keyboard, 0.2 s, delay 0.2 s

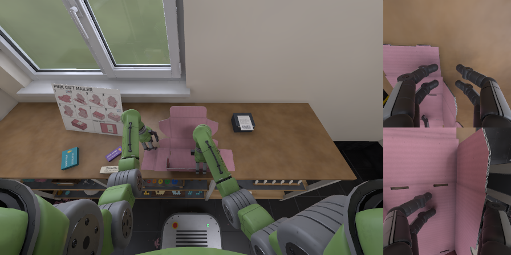R 50 785 300, 1 98 -20, -1 -20 -98, 60, tips 19 -36 145, 18 39 147, -18 39 146, -18 -32 146. L -231 778 434, 22 98 -1, 1 0 100, 34, tips 19 25 147, 18 -26 147, -18 -25 147, -18 25 147. Base. Head 0 54. Camera 1608, 0 81 58, 100 0 0

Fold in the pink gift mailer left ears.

R> z5 L> d11 s12 k1 q4
